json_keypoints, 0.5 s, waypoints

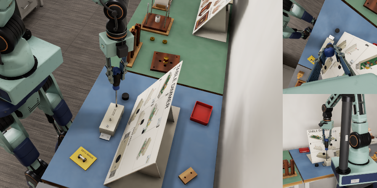R 367 139 1065, 0 0 -100, 55 84 0, 31. Base. Camera 710 -442 1750, -25 61 -76, 89 46 7
{"arm": {"points": [366.9, 139.0, 1184.6, 353.1, 117.5, 1064.6, 381.0, 160.1, 1064.6]}, "base": [0.0, 0.0, 0.000]}

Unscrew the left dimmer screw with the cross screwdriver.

{"arm": {"points": [366.2, 135.3, 1180.7, 367.3, 124.9, 1060.7, 363.6, 145.1, 1060.7]}, "base": [-0.1, -0.1, 0.000]}
